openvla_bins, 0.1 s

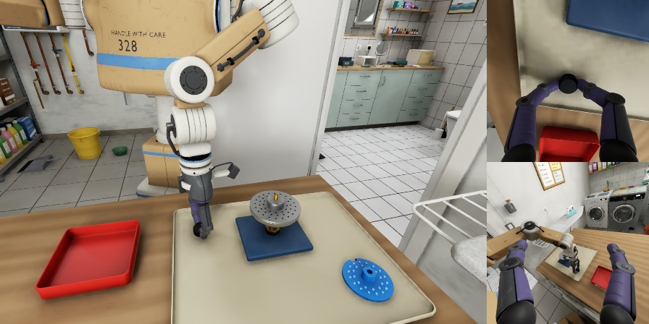R -330 -357 408, 79 47 -39, -61 60 -51, 126, tips 0 -74 146, 0 74 147. L -94 140 531, -3 88 48, 44 44 -78, 24, tips 0 21 146, 0 -20 146. Base. Camera 398, 3 -88 -47

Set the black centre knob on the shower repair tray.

128 128 128 128 128 128 255 128 128 128 128 128 128 128 128 128 128 128 128 20 128 132 130 128 122 131 128 128 128
